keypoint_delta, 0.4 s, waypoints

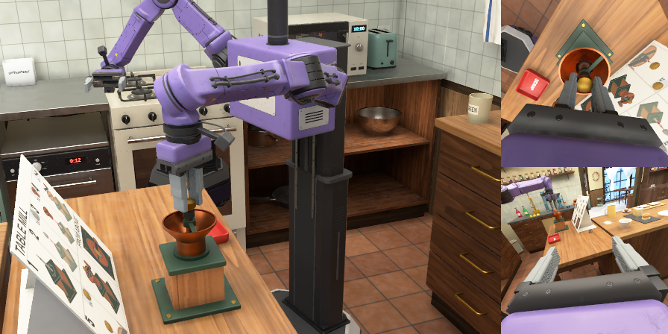R -475 408 1768, 7 7 -99, -100 -1 -7, 94. L -127 441 961, 0 100 0, -64 0 -77, 28. Base. Camera 650, -1 36 93, 100 2 0

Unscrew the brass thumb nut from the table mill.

R500500500 L499500500538500518462500482 B500500500
